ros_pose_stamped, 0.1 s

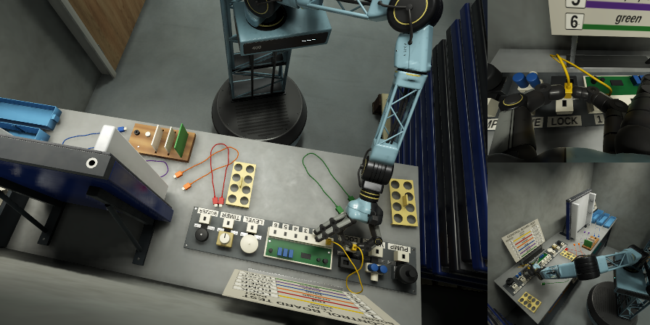R 952 147 91, 79 -35 -51, -40 -92 1, 7, tips 0 -17 157, 30 125 156, 0 13 159, -30 125 156. Base. Camera 993 -209 1140, -36 3 -93, 15 99 -3
pose: {position: {x: 0.9521, y: 0.1469, z: 0.0909}, orientation: {x: 0.850, y: -0.177, z: 0.485, w: 0.104}}
gripper: {position: 0.0072}
thumb: {thumb_x: 0.0000, thumb_y: -0.0172, thumb_z: 0.1567}
index: {index_x: 0.0303, index_y: 0.1255, index_z: 0.1563}
middle: {middle_x: 0.0000, middle_y: 0.0133, middle_z: 0.1594}
ring: {ring_x: -0.0303, ring_y: 0.1253, ring_z: 0.1558}
base: {forward: 0.0000, left: 0.0000, turn_left: 0.000}

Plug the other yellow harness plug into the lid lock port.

pose: {position: {x: 0.9517, y: 0.1473, z: 0.0864}, orientation: {x: 0.848, y: -0.177, z: 0.488, w: 0.104}}
gripper: {position: 0.0000}
thumb: {thumb_x: 0.0000, thumb_y: -0.0007, thumb_z: 0.1469}
index: {index_x: 0.0303, index_y: 0.1256, index_z: 0.1558}
middle: {middle_x: 0.0000, middle_y: -0.0149, middle_z: 0.1400}
ring: {ring_x: -0.0303, ring_y: 0.1256, ring_z: 0.1555}
